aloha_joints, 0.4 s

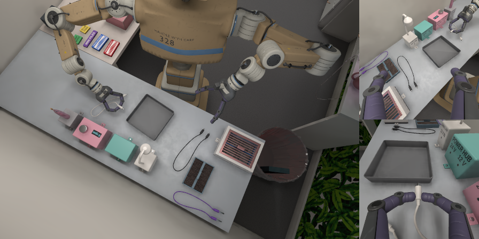R joints 42 75 -66 107 -32 14 140, 378 -283 63, 32 68 -66, 90 -43 0, 7, tips 0 -14 130, 0 10 130. L joints 115 57 -83 138 -62 4 -148, 372 154 310, 43 -53 -73, -83 -55 -9, 126, tips 0 75 146, 0 -74 147. Torso joints 502. Base. Camera 656 79 1087, -25 -3 -97, -18 98 2
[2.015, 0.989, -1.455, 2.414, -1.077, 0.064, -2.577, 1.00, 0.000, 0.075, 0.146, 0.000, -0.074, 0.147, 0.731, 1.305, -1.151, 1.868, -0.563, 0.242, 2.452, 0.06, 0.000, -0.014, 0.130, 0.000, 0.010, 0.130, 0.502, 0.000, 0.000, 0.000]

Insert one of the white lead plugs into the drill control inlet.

[2.015, 0.989, -1.455, 2.414, -1.078, 0.063, -2.577, 1.00, 0.000, 0.075, 0.146, 0.000, -0.074, 0.147, 0.613, 1.358, -1.132, 2.019, -0.341, -0.052, 2.677, 0.00, 0.000, -0.008, 0.126, 0.000, 0.001, 0.126, 0.502, 0.000, 0.000, 0.000]
